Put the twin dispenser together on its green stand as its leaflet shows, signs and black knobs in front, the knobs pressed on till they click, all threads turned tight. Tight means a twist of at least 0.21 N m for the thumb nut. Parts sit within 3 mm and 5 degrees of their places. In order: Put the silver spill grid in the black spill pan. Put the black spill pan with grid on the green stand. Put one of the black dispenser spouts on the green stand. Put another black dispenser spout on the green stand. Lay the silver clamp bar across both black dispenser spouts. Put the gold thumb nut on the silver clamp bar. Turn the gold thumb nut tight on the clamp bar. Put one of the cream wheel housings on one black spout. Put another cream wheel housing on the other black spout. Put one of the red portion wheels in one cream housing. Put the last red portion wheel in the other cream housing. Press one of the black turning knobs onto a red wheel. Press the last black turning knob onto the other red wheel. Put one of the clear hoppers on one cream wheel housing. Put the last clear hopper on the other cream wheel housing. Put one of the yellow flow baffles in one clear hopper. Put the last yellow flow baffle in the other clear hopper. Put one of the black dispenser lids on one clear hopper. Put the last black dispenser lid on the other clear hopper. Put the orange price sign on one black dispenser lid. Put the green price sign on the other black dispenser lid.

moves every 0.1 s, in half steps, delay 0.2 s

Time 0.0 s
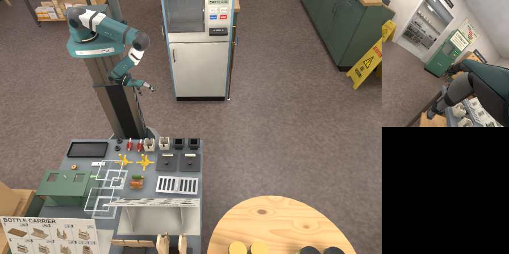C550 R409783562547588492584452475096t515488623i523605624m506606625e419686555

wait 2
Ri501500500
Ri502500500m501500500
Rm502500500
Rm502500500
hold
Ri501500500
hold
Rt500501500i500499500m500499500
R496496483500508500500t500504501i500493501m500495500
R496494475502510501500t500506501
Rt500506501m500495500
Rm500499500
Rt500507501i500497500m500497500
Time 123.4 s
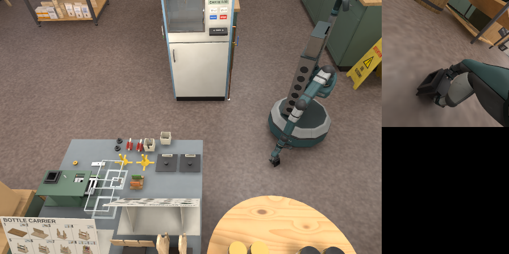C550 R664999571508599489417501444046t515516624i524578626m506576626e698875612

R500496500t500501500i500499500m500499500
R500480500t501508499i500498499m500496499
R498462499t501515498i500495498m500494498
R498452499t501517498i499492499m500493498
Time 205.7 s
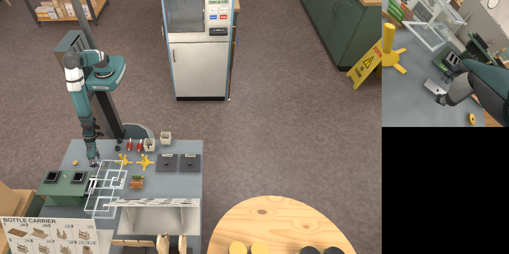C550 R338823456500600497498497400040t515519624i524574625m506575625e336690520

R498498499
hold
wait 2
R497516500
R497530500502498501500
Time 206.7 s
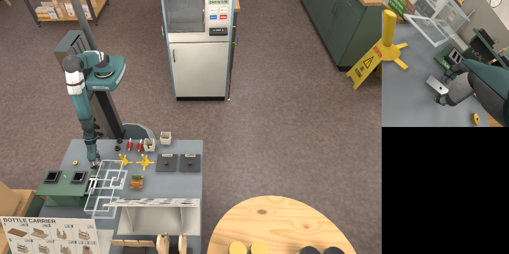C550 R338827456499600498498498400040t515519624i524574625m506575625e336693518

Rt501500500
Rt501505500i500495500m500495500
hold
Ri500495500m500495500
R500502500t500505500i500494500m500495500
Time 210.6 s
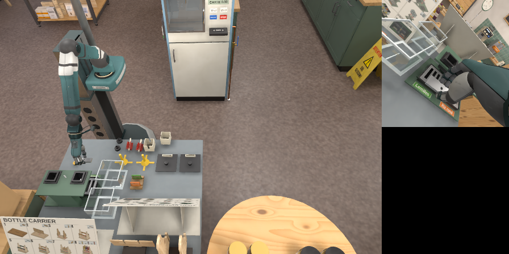C550 R332792439499600497495497400021t515526625i524562625m506563625e334677530

R470448410
R467464402502504501500
R467474404
R479486439500502500500
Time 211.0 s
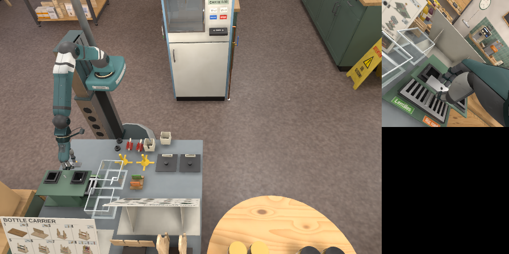C550 R327779422499600499493499400021t515526625i524562625m506563625e333680528

hold
hold
hold
B499500500
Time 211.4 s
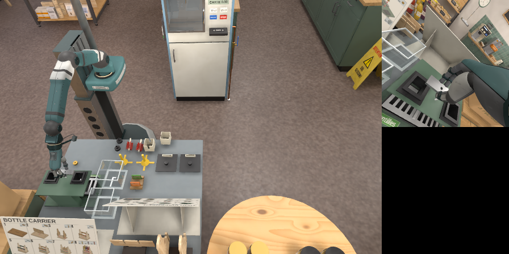C550 R323777412499600500492500400021t515526625i524562625m506563625e331688521

B492500501
R500500500 B480500503
B474500504
B480500504
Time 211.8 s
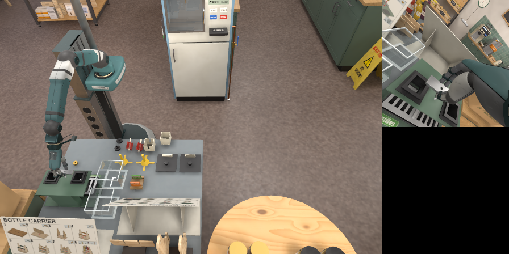C550 R322777412498600499492499400021t515526625i524562625m506563625e330688522

hold
hold
hold
hold
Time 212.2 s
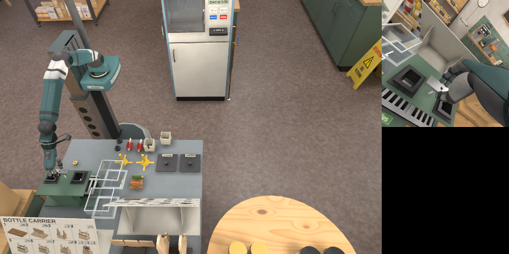C550 R317777413499600499493499400021t515526625i524562625m506563625e323688523

hold
hold
hold
hold
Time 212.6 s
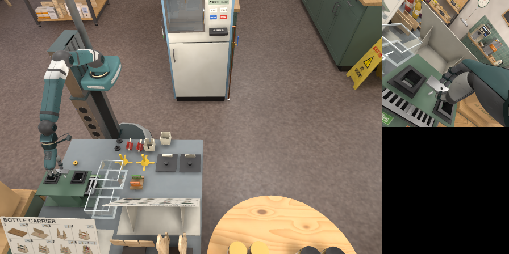C550 R316777413499600499492499400021t515526625i524562625m506563625e323688523

hold
hold
R502526501
R502548501
R503542500
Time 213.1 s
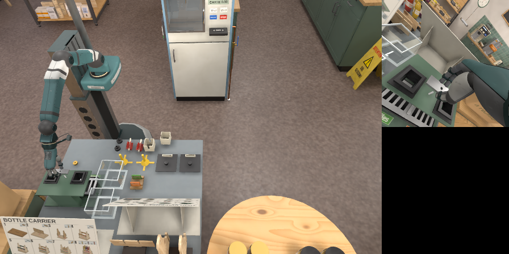C550 R316777413499600499492499400021t515526625i524562625m506563625e323688523

hold
hold
hold
hold
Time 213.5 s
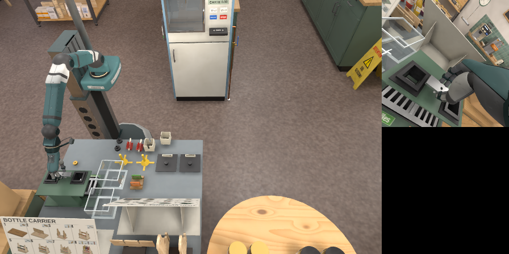C550 R317784413499600499492499400021t515526625i524562625m506563625e323691521

hold
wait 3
R500504500503500500500t500513497m500496499
R502510501506500500500
R502516501
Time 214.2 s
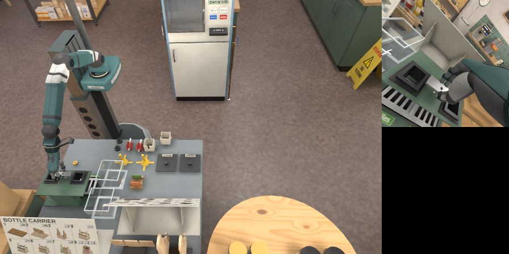C550 R317784413499600499492499400021t515526625i524562625m506563625e323691521

R500518500
R500522500
R500526500
R500518500
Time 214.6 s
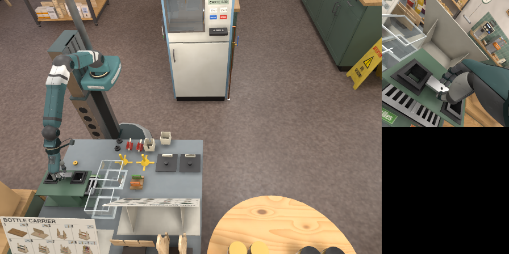C550 R317786413499600502493502400021t514527624i524562625m506564625e323693520

hold
hold
Rt501509498i499495499
Rt500503500i500498500m500499500
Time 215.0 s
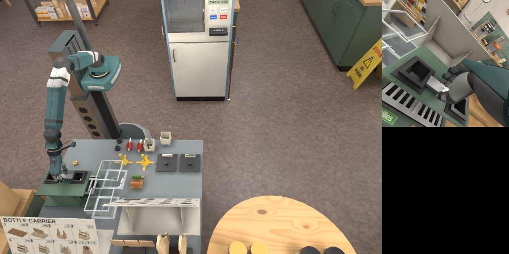C550 R317790413499600502493502400021t514527624i524562625m506564625e323695519

Rt500499500i500501500m500501500
Rt500497500i500503500m500503500
Rt500495500i500505500m500505500
Rt501493500i500509500m500508500
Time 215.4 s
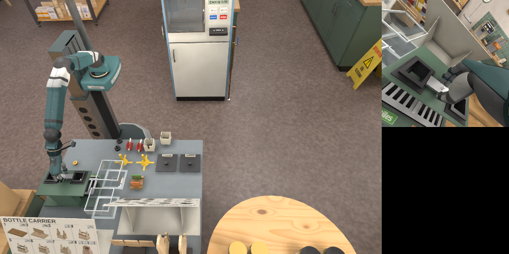C550 R317790413499600502493501400023t513525625i524563626m506564626e323695519

Rt501497500
hold
hold
Rt501501500
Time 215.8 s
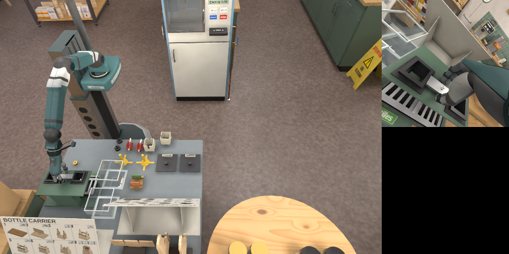C550 R317790413499600502493501400037t514519625i524571626m506572626e323695519

R500496503t501499500i500502500m500502500
R501468514
R501442533
R496450563500502500500
R487482587500504500500
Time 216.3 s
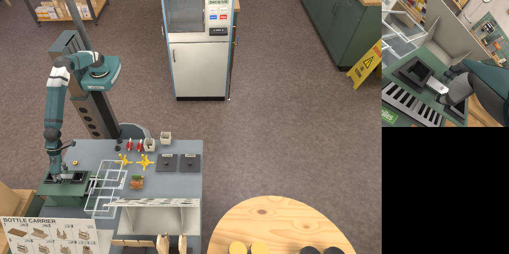C550 R317788414499600502493502400040t515520625i524574626m506575626e323693520

R478522592500506500500
R469548587502506501500
R463560585502506501500
R461560583502508501500
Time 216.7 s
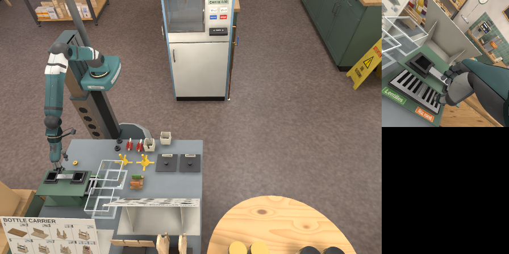C550 R314783429499600500490500400041t515519625i524575626m506575626e322679529

R462560586500510500500
R463564582500510500500
R467574567502508501500
R474586551502506501500
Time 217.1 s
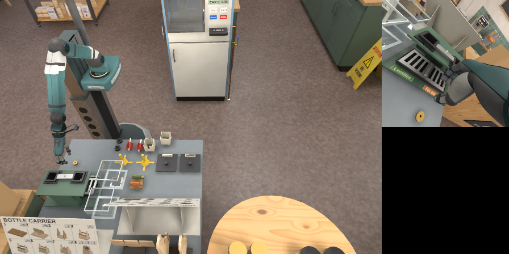C550 R307796447498600501485500401041t515519625i524575626m506575626e319677533

R485600532
R494600513
R497566503
hold
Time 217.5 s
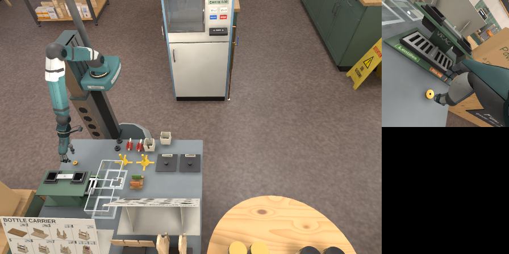C550 R302810457498600501480500402041t515519625i524575626m506575626e315683528

R499500502
hold
hold
hold
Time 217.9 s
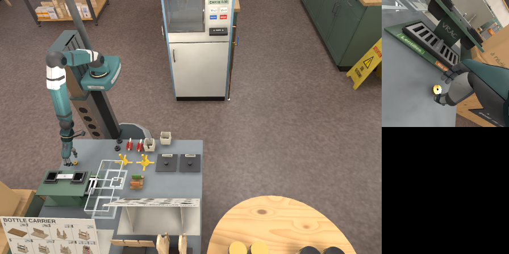C550 R302821458498600501480501402041t515519625i524575626m506575626e313689524

hold
R500518497
R500536497499500502500
R498538499
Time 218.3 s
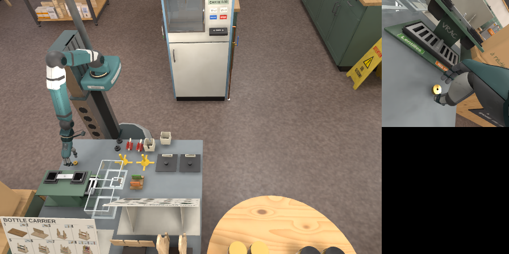C550 R302821458498600501480501402041t515519625i524575626m506575626e313689524

R500526500
hold
hold
R500500500500500500500
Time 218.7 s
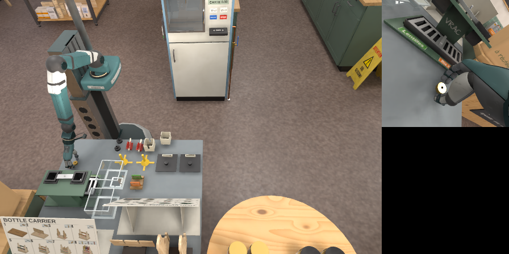C550 R301828458498600500480500402041t515519625i524575626m506575626e313694521

Rt500506500i500494500m500494500
hold
Rt500506500i500494500m500494500
Rt500505500i500494500m500494500
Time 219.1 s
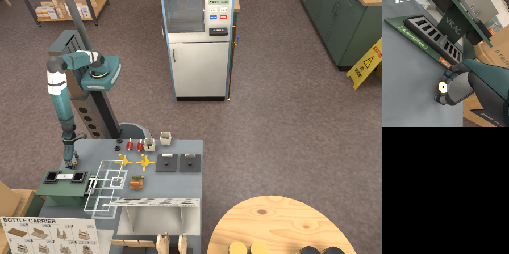C550 R302828458498600500480500402035t515522625i524572626m506572626e313695520

Rt500505500i500494500m500494500
Rt500505500i500494500m500494500
Rt500501500i500499500m500494500
Rt500504499i499497499m500498499
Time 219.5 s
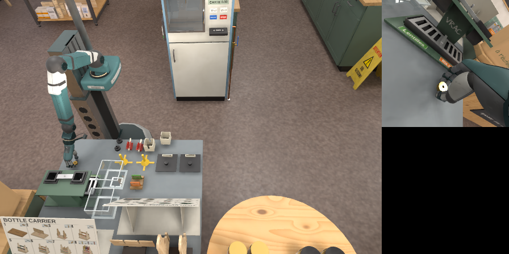C550 R302828458498600500480500402022t515527625i524565626m506565626e313695520

Rt501510497i499495498m500497498
Rt501514496i499494498m500496497
hold
R500500500i499493498m500494498
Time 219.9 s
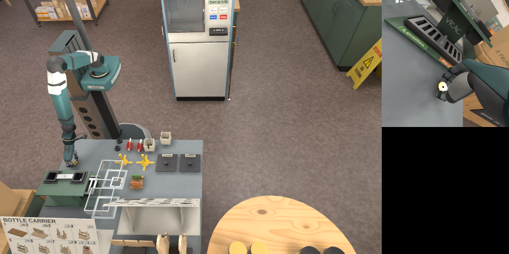C550 R302828458498600500480500402020t515528625i524564625m506563626e313695520

Rt501512497i499492498
hold
Rt501513497
R501484498
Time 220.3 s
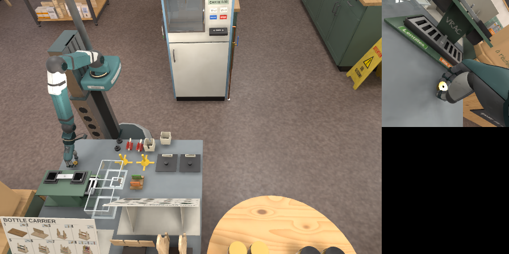C550 R302828458498600500480500402020t515529624i524564625m507563625e313695520

R503456497t501514496
R506430487500498500500m499494497
R509416471500496500500
R514412457500496500500
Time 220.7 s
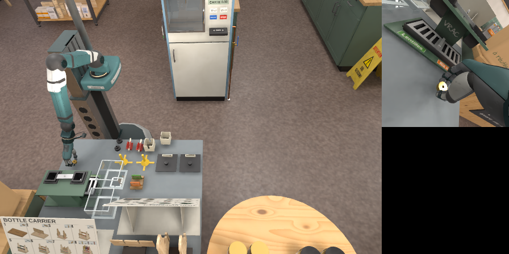C550 R302823457498600500481500402019t515529625i525564626m507563625e313692522

R516408448500494500500
R519408448500494500500
R519408445500494500500
R520412441500494500500
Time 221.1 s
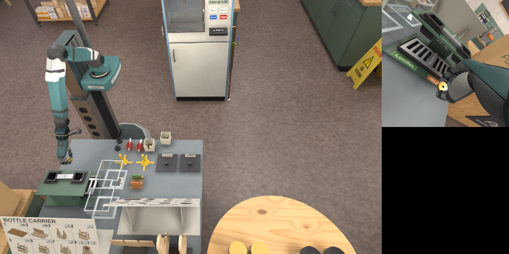C550 R304807450498600500483500401019t515529624i525564626m506563625e317682528

R523418435500494500500
R525432426500494500500
R530450414500492500500
R534468404500492500500
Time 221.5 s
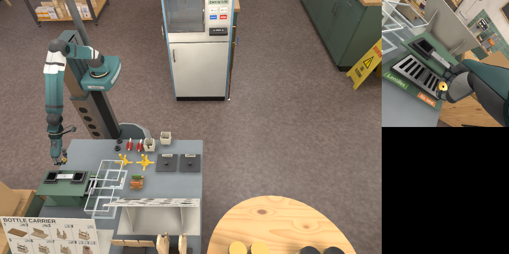C550 R309787436497600500488500401019t515529624i525564626m506563625e320677532

R535480400500492500500
R529488422497494500500
R516496461497496500500
hold
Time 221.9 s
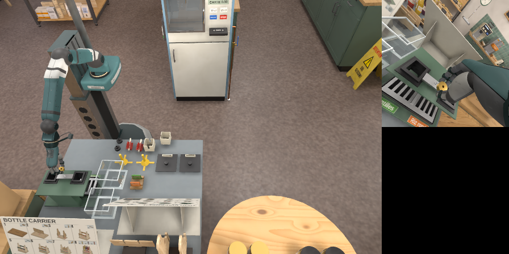C550 R315781416497600501494501400019t515529624i525564626m506563625e322686524

hold
hold
hold
R500498500
